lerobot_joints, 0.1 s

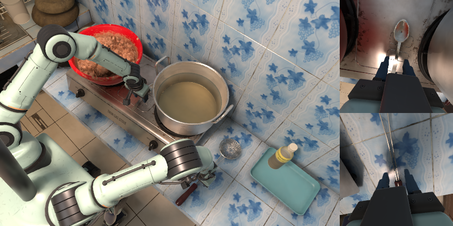R joints 21 42 -11 102 -17 14 -9, 344 -376 35, 11 -2 -99, -9 -100 1, 44. L joints -21 46 -7 97 -42 29 55, 437 55 132, 20 1 -98, 11 -99 1, 40. Torso joints 289. Camera -25 -433 1169, 41 28 -87, 64 -76 5
{"right_j1.pos": 20.6, "right_j2.pos": 42.4, "right_j3.pos": -10.8, "right_j4.pos": 102.4, "right_j5.pos": -17.2, "right_j6.pos": 13.7, "right_j7.pos": -8.8, "right_grip.pos": 47, "left_j1.pos": -20.7, "left_j2.pos": 46.3, "left_j3.pos": -7.4, "left_j4.pos": 96.7, "left_j5.pos": -42.1, "left_j6.pos": 29.5, "left_j7.pos": 54.7, "left_grip.pos": 42, "t1.pos": 288.7}

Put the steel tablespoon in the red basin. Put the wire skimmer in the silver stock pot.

{"right_j1.pos": 21.0, "right_j2.pos": 45.0, "right_j3.pos": -10.9, "right_j4.pos": 100.9, "right_j5.pos": -17.0, "right_j6.pos": 12.4, "right_j7.pos": -8.4, "right_grip.pos": 47, "left_j1.pos": -19.7, "left_j2.pos": 48.8, "left_j3.pos": -7.4, "left_j4.pos": 95.0, "left_j5.pos": -41.8, "left_j6.pos": 28.8, "left_j7.pos": 54.6, "left_grip.pos": 42, "t1.pos": 288.7}
